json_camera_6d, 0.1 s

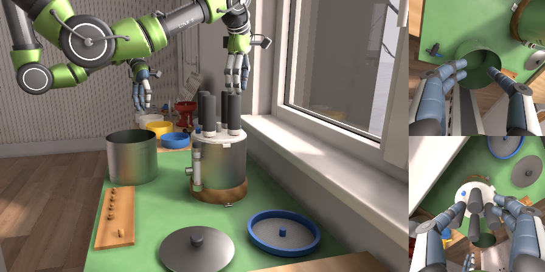R 96 -138 830, 1 95 30, -43 27 -86, 55, tips 0 -36 146, 12 37 147, -12 35 147. L -217 -109 1079, 10 99 5, 54 -1 -84, 36, tips 0 27 145, 12 -26 147, -12 -26 147. Base. Camera 452, -1 -96 -29
{"right": {"position": [0.096, -0.138, 0.830], "rotation": [0.902, 0.116, -0.417, -0.432, 0.274, -0.859], "gripper": 0.055, "thumb": [0.000, -0.036, 0.146], "index": [0.012, 0.037, 0.147], "middle": [-0.012, 0.035, 0.147]}, "left": {"position": [-0.217, -0.109, 1.079], "rotation": [0.835, -0.116, 0.538, 0.541, -0.011, -0.841], "gripper": 0.036, "thumb": [0.000, 0.027, 0.145], "index": [0.012, -0.026, 0.147], "middle": [-0.012, -0.026, 0.147]}, "base": [0.000, 0.000, 0.000]}

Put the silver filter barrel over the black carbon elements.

{"right": {"position": [0.123, -0.101, 0.788], "rotation": [0.865, 0.142, -0.481, -0.502, 0.257, -0.826], "gripper": 0.055, "thumb": [0.000, -0.037, 0.146], "index": [0.012, 0.035, 0.147], "middle": [-0.012, 0.035, 0.147]}, "left": {"position": [-0.276, -0.069, 1.089], "rotation": [0.815, -0.153, 0.559, 0.535, -0.175, -0.827], "gripper": 0.036, "thumb": [0.000, 0.027, 0.146], "index": [0.012, -0.026, 0.147], "middle": [-0.012, -0.026, 0.147]}, "base": [0.000, 0.000, 0.000]}
